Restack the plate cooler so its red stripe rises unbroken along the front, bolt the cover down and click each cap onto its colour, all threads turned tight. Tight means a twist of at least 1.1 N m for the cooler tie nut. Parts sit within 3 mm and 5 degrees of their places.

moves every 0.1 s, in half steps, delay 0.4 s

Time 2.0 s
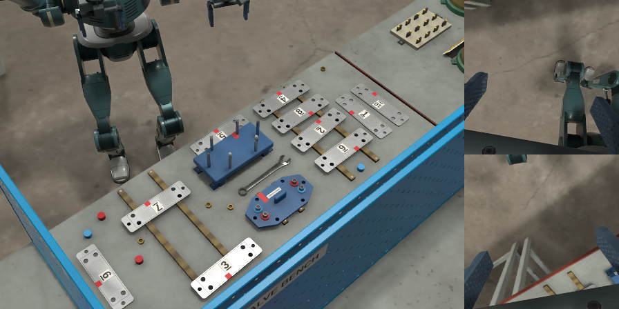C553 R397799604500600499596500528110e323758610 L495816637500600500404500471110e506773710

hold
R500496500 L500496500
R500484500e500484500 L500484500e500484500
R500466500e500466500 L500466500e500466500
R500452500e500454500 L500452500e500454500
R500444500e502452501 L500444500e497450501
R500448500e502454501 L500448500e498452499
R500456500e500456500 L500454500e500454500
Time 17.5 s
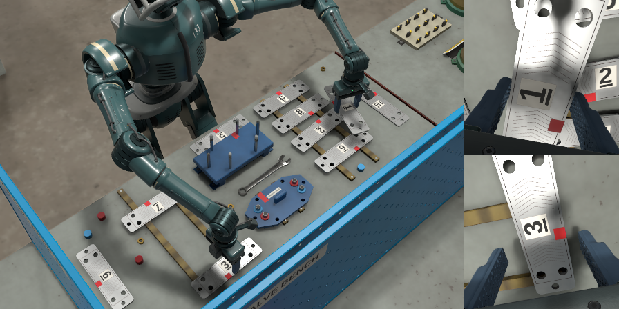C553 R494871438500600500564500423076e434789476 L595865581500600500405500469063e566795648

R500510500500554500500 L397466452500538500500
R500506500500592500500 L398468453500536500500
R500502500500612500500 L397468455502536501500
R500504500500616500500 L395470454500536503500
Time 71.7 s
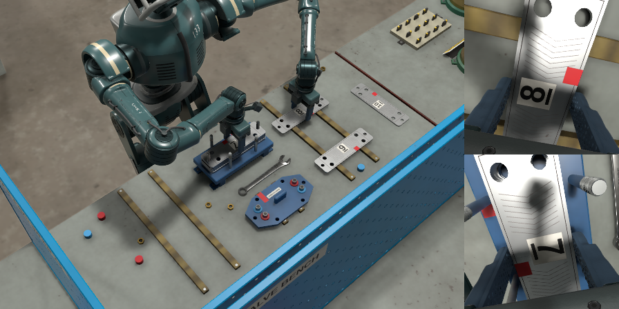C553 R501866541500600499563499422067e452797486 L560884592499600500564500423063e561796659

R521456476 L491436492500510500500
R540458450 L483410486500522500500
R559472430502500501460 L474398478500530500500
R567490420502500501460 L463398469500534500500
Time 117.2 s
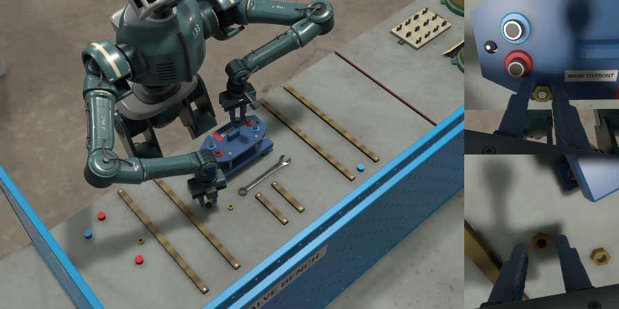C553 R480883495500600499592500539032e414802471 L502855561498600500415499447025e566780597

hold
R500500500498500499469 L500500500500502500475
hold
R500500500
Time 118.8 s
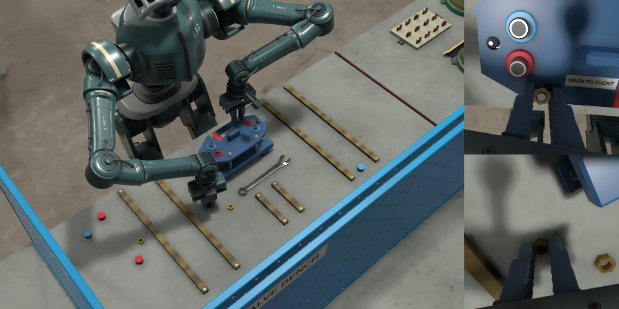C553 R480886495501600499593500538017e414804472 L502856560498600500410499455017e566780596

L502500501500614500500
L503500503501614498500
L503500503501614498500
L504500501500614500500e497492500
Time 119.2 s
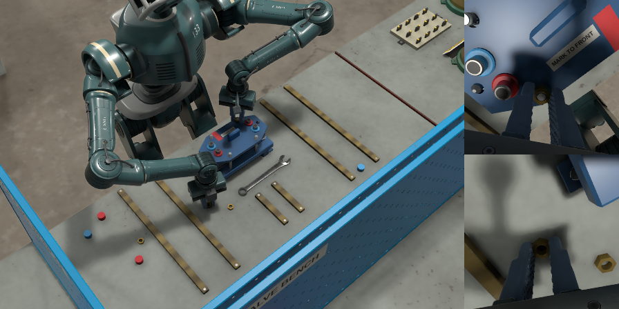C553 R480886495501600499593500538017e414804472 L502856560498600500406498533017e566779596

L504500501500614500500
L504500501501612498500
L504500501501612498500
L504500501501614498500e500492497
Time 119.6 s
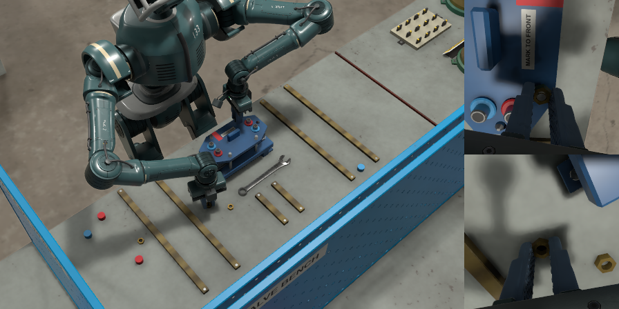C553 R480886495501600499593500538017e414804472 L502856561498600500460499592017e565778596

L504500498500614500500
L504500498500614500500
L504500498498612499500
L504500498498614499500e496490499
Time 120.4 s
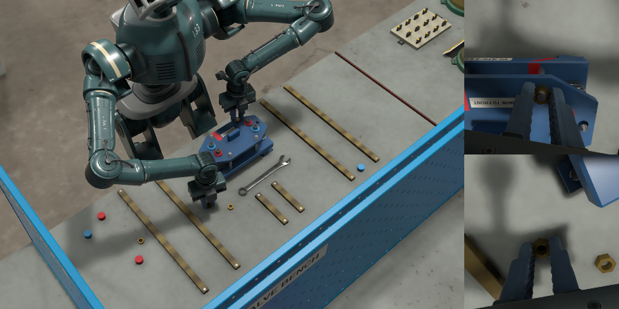C553 R480886495501600499593500538017e414804472 L502856561498600500593502537017e565776595

L501500498500612500500
L501500498500590500500
L501500498500548500500
hold
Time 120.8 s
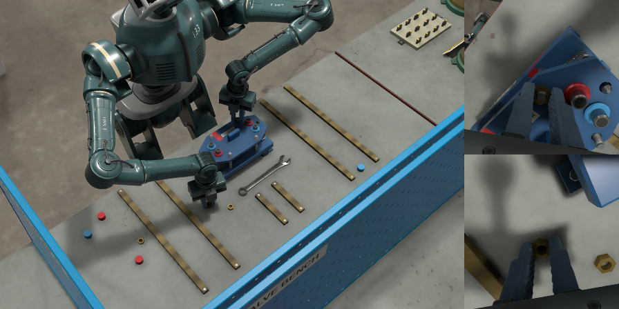C553 R480886495501600499593500538017e414804472 L502856561498600501591502458017e564775595

hold
hold
hold
hold
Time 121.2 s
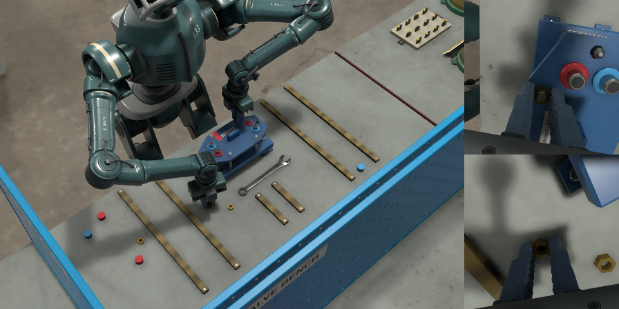C553 R480886495501600499593500538017e414804472 L502856561499600501558501419017e564774595

R501500498
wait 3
L501500498500500500510
L501498498500500500508
hold
hold
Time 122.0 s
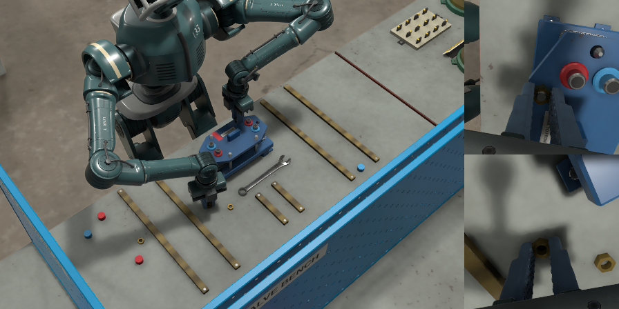C553 R480886495501600499593500538017e414804472 L502856561499600501558501419017e564774595

R500492500 L500488500500496500500
R502478501 L501466498500488500500
R505460504500494500500 L511450496500478500500
R510446506500484500500 L527450496500470500500
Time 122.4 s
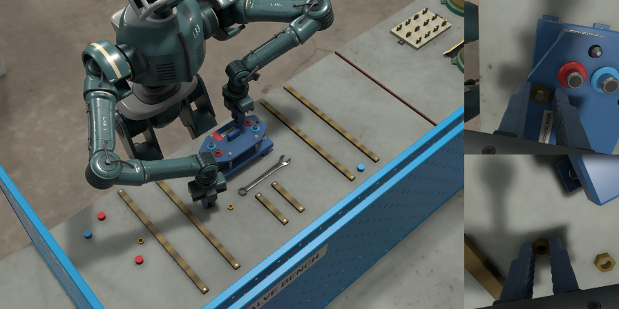C553 R480886495501600499593500538017e414804472 L503856560498600501558501419025e564774595

R517438511502476501500 L543460499500464500506e509478555
R521436518500472503500 L550472503500462500500e511486559
R523436522500470500500 L559480505500460500500e511496564
R525438526500470500500 L569486505500460500500e512506570
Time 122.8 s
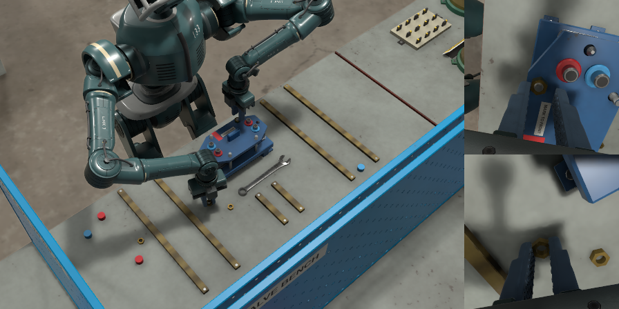C553 R480882495501600499592500539017e414802471 L503850560499600501565501424025e564771598

R525440529500470500500 L577490508500462500500e511510574
R529440534500470500500 L582494509500462500500
R529444537500470500500 L583498510500462500500
R525450542500470500500 L583500510501460498500
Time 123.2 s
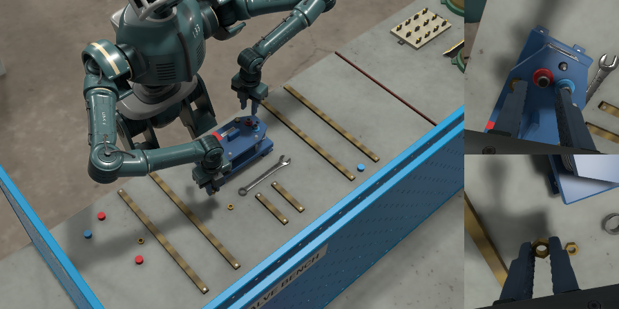C553 R485869499500600499583500556017e417795471 L513843560498600500583502444031e566768610

R525454548500470500500 L586502510501460498500
R523460553500470500500 L588502511498462499500
R525468557500472500500 L589502512498462499500
R524484559500472500500 L592504512501462498500e496510536
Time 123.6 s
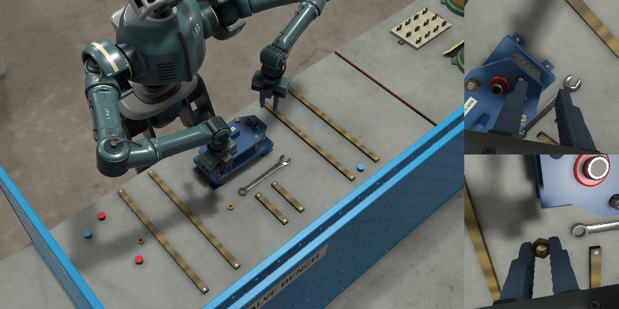C553 R490856505500600499569500572017e424789472 L530842562498600500595502468031e568771625

R517502548500476500500 L593508510501460498500e496508523
R510518529500482500500 L596510510500462500500e496506520
R504522514500464500500e512506505 L592516512500462500500e498512514
R502514504500426500500e504504501 L583526510500462497500e500514506
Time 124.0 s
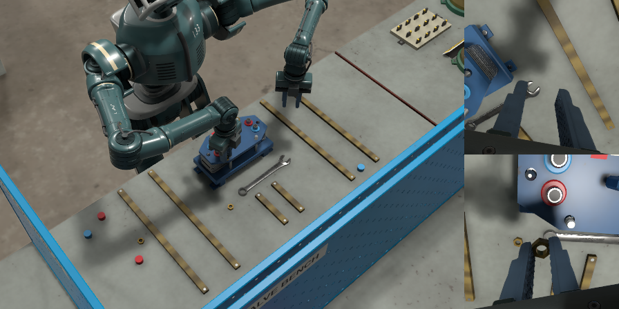C553 R495848516501600499552501585017e433785475 L548842564498600499600502496031e568775636

R501506498500396500500 L562534507500466497500e503512497
R498506499500386500500 L534538503500472500500
R498504499500410500500 L516530500500458500500
R500502500500454500500 L504518501500428497500
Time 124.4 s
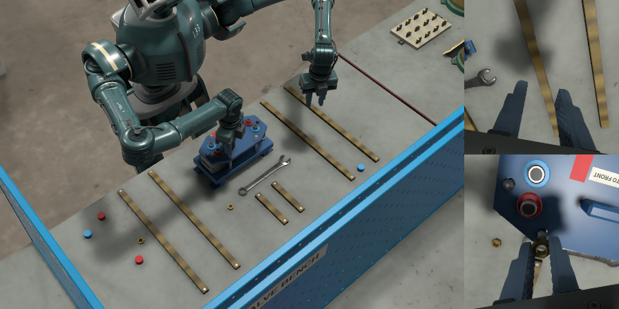C553 R498850523500600499534501594017e439786478 L568845566498600499597502524031e567777640

L500508500500402497500
R500500500500498500500 L497504500500392500500e500494497
L500504500500390500500
L501502498500390500500
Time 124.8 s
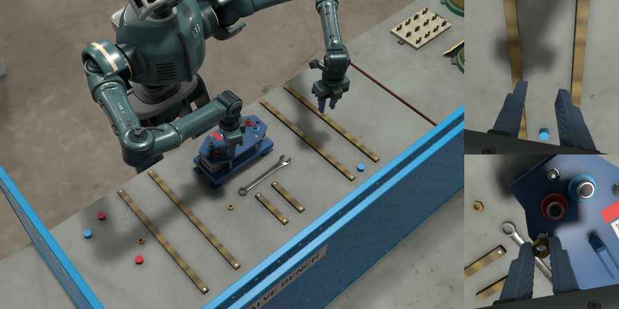C553 R498851523501600499464501593017e439787478 L576852567498600499587502548031e568779640

L500504500500412500500e502514501
L500502500500454500500
hold
hold
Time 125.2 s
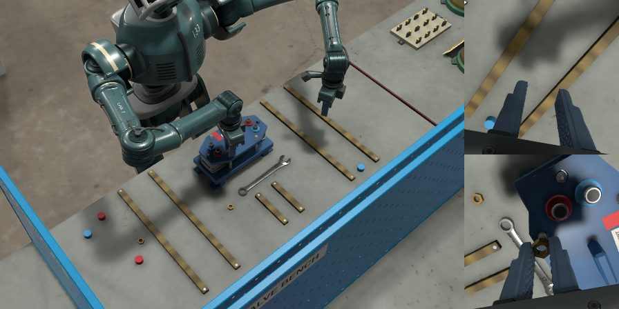C553 R498851523501600499458501591017e439787478 L577853567499600499533501594031e568779639

R500502500500494500500 L498494499500498500500
R499504502500486500500 L498490499500494500500
R499508502499482502500 L498488499500490500500
R499510502500484500500 L499490502500486500500
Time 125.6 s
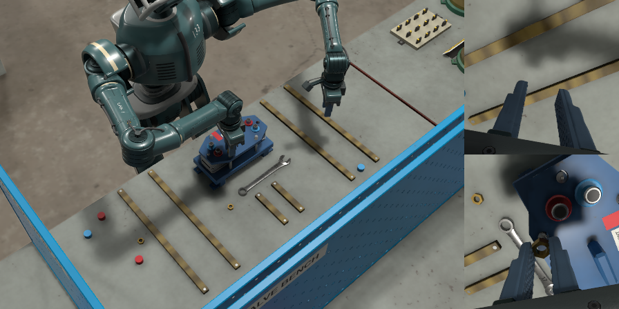C553 R498851523501600499459501591017e439787478 L577854567499600499494501600031e568781640

R500512500500490500500 L500490500500484500500
R500514500 L498492499500484500500
R502516501500498500500 L498494499500486500500
R502516501500506500500 L498500499500482500500
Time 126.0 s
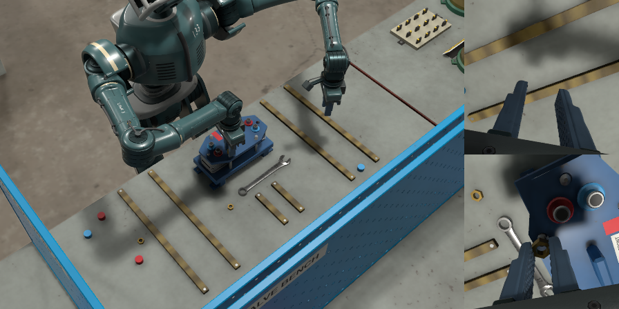C553 R498852523500600499452501587017e439788478 L576852567499600499490500599031e568780640

R500510500500544500500 L500502500500448500500
R500508500500584500500 L500504500500410500500
R500508500500606500500 L502506501500388500500e500496497
R500508500500612500500 L500506500500384500500
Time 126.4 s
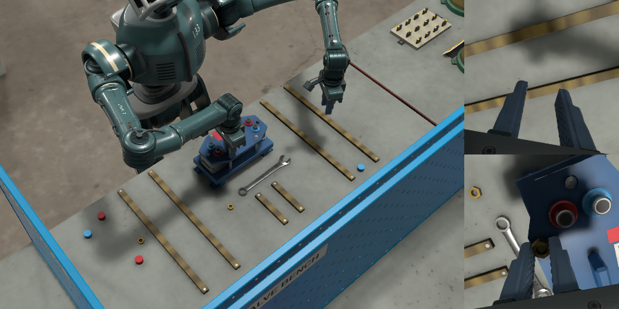C553 R498855523500600499447501585017e439789478 L576850567499600499479500598031e568780640

R500508500500612500500e500502500 L501504498500384500500
R500508500500612500500 L500506500500384500500
R500508500500612500500 L500506500500384500500e500498500
R500508500500612500500 L501504498500384500500
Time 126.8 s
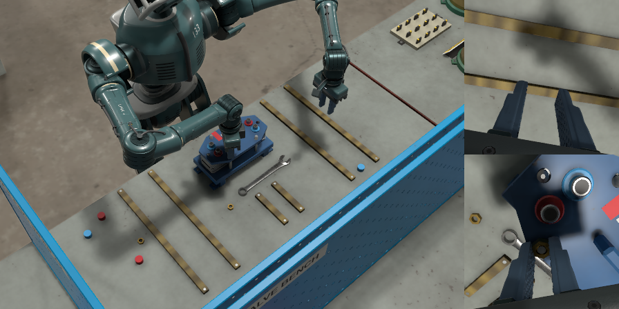C553 R498856523500600499493501600017e439790478 L576851567499600499431500573031e568780640

R500506500500614500500 L501504498500384500500
R500506500500614500500 L501504498500384500500e500496497
R500506500500612500500 L500504500500384500500
R500506500500612500500 L500504500500382500500
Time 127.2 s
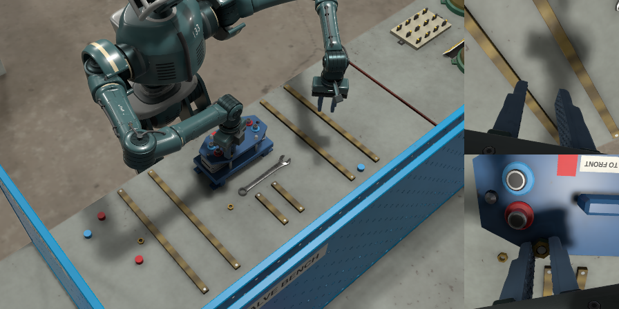C553 R498856523500600499566501575017e439790478 L576852567499600499400499499031e568780640

R500506500500612500500 L500506500500382500500e500498500
R500506500500614500500 L502504501500390500500
R500506500500612500500 L501502498500430500500
R500506500500612500500 L500502500
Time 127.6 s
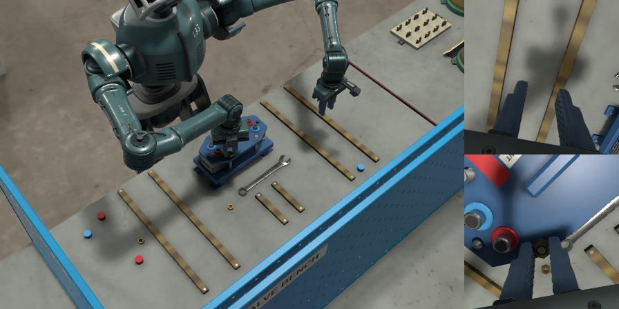C553 R498856523500600499600500506017e439791478 L576853567499600499433499426031e568779639

R500506500500614500500e498500499
R500506500500612500500
R500506500500612500500
R500506500500614500500
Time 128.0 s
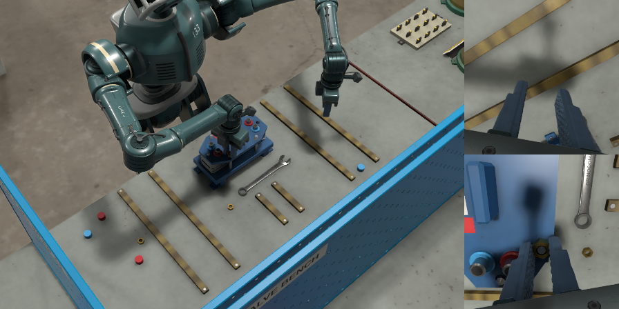C553 R498856523500600499575499434017e439793478 L576854567499600499498499400031e568780639

R499506502500612500500
R500506500500612500500
R500506500500612500500
R500506500500612500500
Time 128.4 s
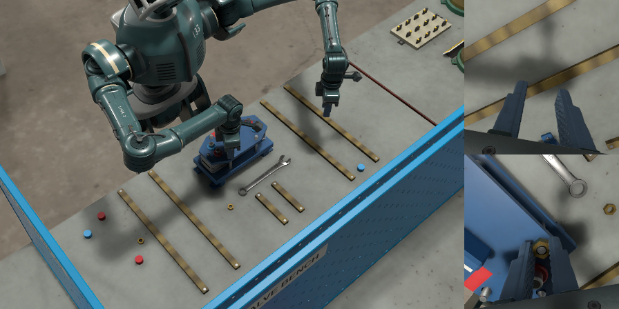C553 R498856523500600499505499400017e439793478 L576854567499600499500499400031e568780639

R500506500500612500500
R500506500500614500500
R500506500500612500500
R500506500500612500500
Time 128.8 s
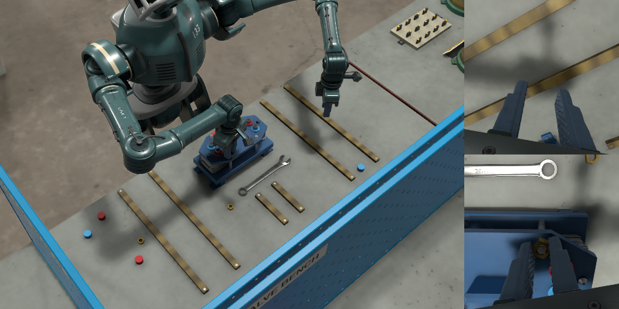C553 R498856523500600499432500426017e439794478 L576854567499600499500499400031e568780639

R500506500500612500500
R500506500500606500500e500502500
R500506500500570500500
hold
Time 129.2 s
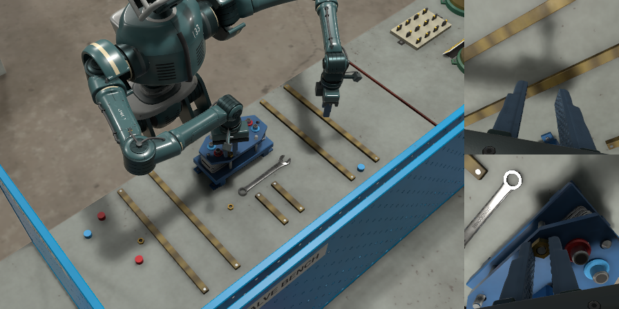C553 R498856523500600499400500496017e439796478 L576854567499600499500499400031e568780639

hold
hold
R500504500500502500510
R500504500500502500503
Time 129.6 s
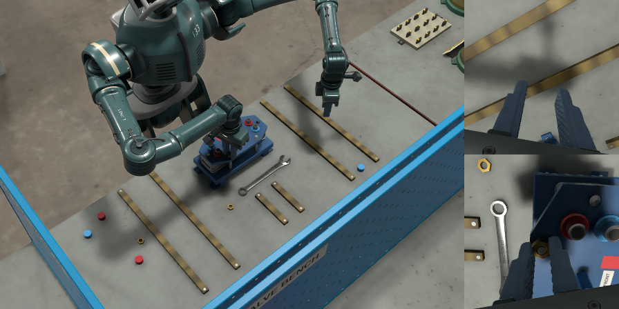C553 R498856523500600499420501560017e439797478 L576854567499600499500499400031e568780639

R500500500
R500492500
R500490500500476500505
R500492500500432500500
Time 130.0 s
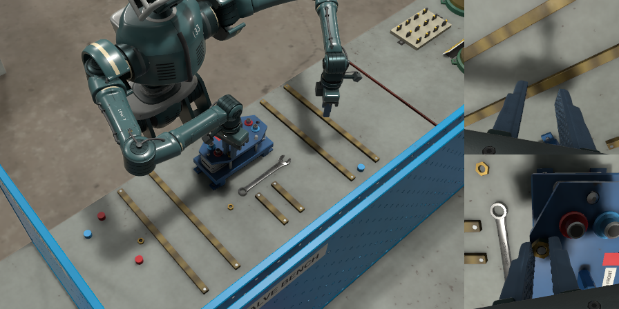C553 R498856523500600499421501562021e439797478 L576854567499600499500499400031e568780639

R500494500500400500500
R500496500500388500500
R500498500500388500500
R500500500500388500500
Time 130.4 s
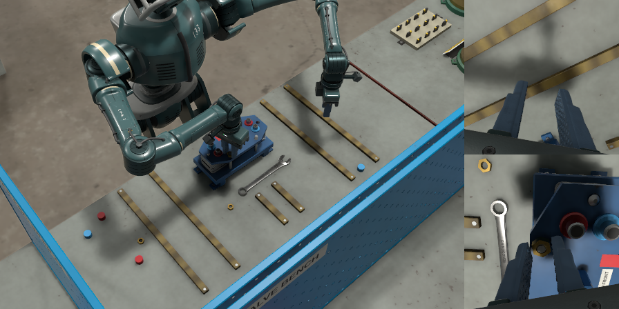C553 R498855523500600499415500552025e439797478 L576854567499600499500499400031e568780639

R500500500500386500500
R500500500500386500500
R500500500500388500500
R500500500500388500500
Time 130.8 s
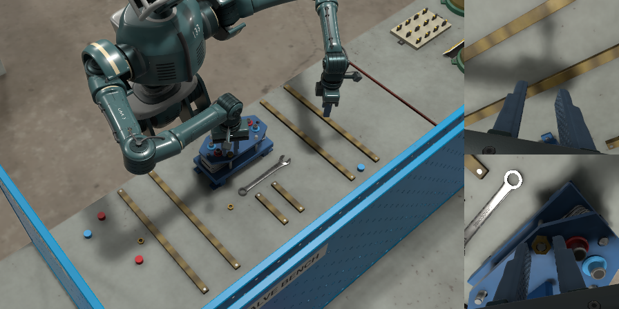C553 R498854523500600499403500476025e439795478 L576854567499600499500499400031e568780639

R500500500500386500500e498490499
R500500500500388500500
R500500500500388500500
R500502500500388500500
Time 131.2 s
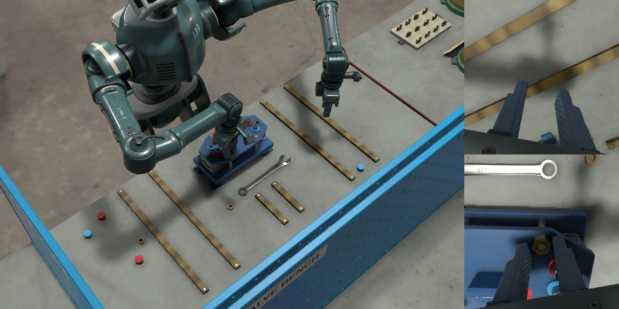C553 R498854523500600499450499413025e439794478 L576854567499600499500499400031e568780639

R500500500500388500500
R500500500500386500500
R500500500500386500500
R500500500500386500500
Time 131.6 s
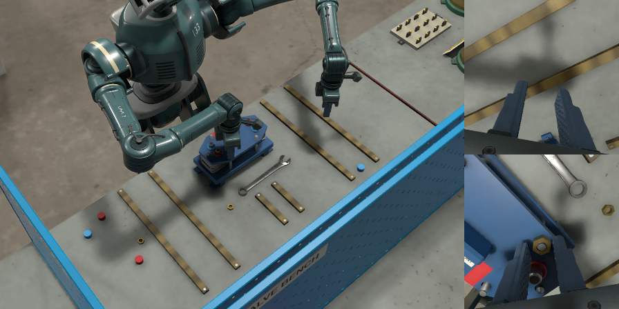C553 R498854523500600499527499404025e439793478 L576854567498600499500499400031e568779639

R500500500500388500500
R500502500500386500500
R500502500500386500500
R500502500500388500500
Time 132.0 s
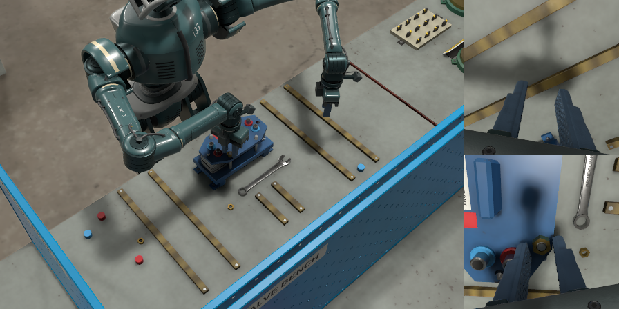C553 R498854523500600499588499453025e439792478 L576854567498600499500499400031e568779639

R500504500500388500500
R500504500500386500500
R500504500500386500500
R500504500500386500500
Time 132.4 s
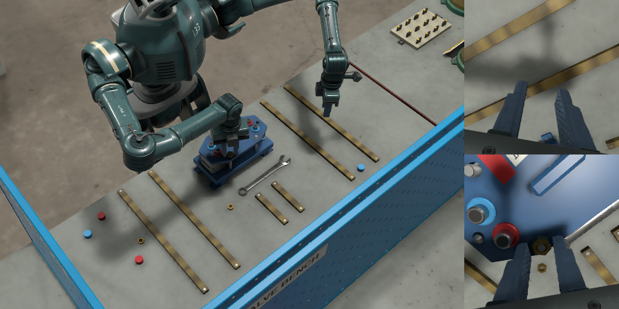C553 R498855523501600499595500532025e439792478 L576854567498600499500499400031e568779639

R500504500500412500500
R500502500500454500500
hold
hold
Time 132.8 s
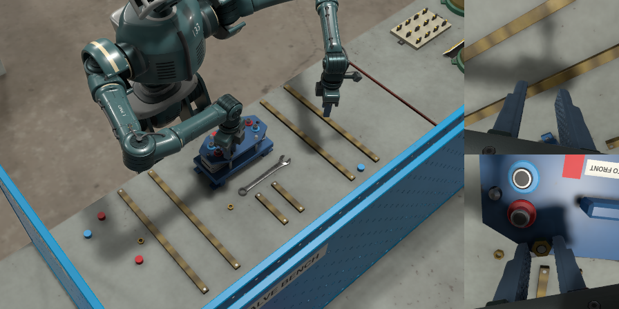C553 R498855523501600499543500590025e439792478 L576854567498600499500499400031e568779639

R500500500499502502475
hold
R500500500500500500500
hold
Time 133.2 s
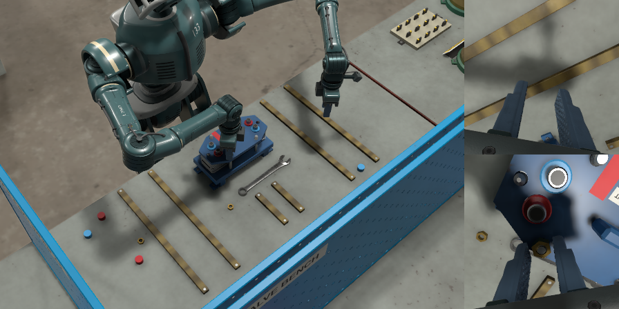C553 R498856523501600500513500599025e439792478 L576854567498600499500499400031e568779639

R500500500500524500500e500492497
R500500500500568500500
R500500500500600500500
R500500500500612500500
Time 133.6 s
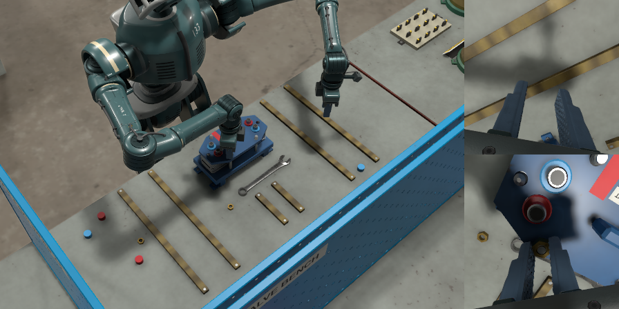C553 R498856523500600499514501599017e439791478 L576854567498600499500499400031e568779639

R500500500500612500500
R500500500500612500500
R500500500500614500500
R500500500500614500500
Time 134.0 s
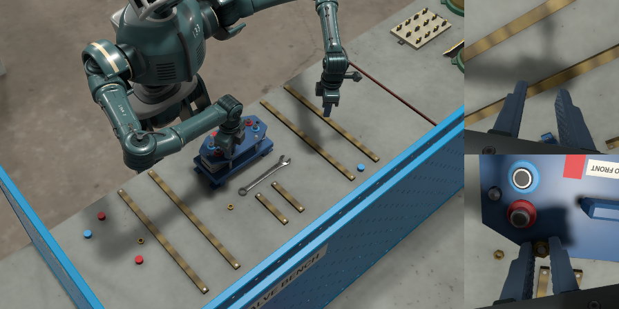C553 R498856523500600499560501580017e439791478 L576854567499600499499499400031e568780639

R500500500500614500500
R500500500500612500500
R500500500500614500500
R500500500500614500500
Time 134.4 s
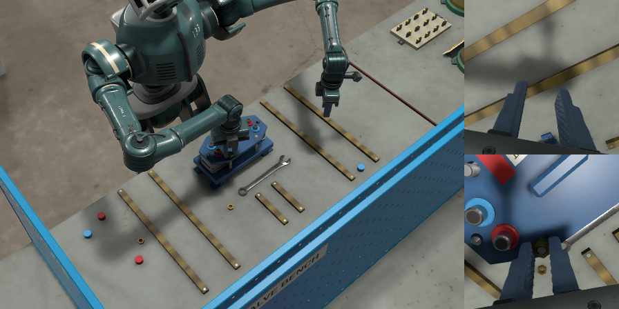C553 R498856523500600499599500512017e439792478 L576854567499600499500499400031e568780639

R500500500500614500500e498498499
R500500500500612500500
R500500500500614500500
R500500500500614500500
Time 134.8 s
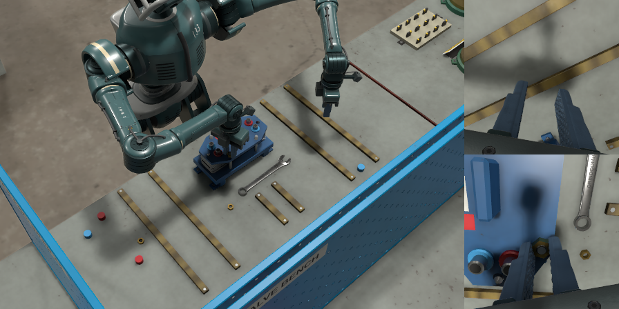C553 R498856523500600499577500437017e439794478 L576854567498600499500499400031e568780639

R500500500500614500500
R500500500500614500500
R500500500500612500500
R500500500500612500500
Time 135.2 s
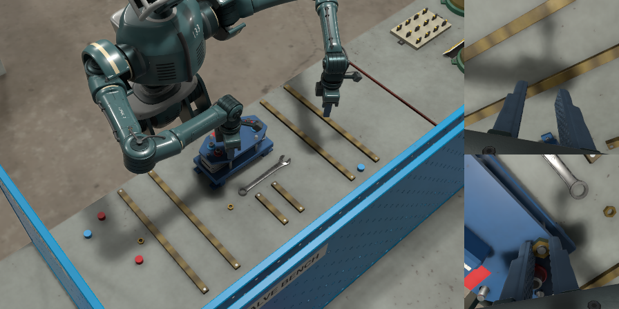C553 R498856523500600499508499400017e439794478 L576854567498600499500499400031e568780639

R500500500500612500500
R500500500500614500500
R500500500500614500500
R500500500500614500500
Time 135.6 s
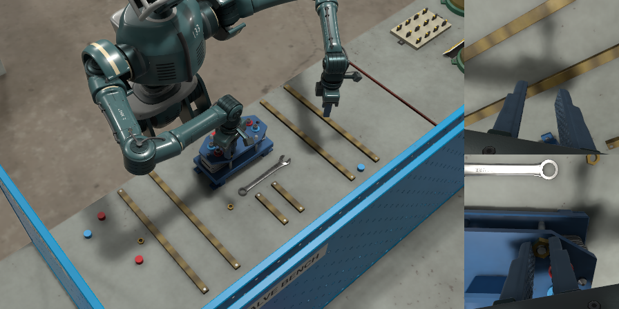C553 R498856523500600499434500425017e439796478 L576854567499600499500499400031e568780639

R500500500500614500500e500502500
R500500500500614500500
R500500500500590500500
R500500500500546500500
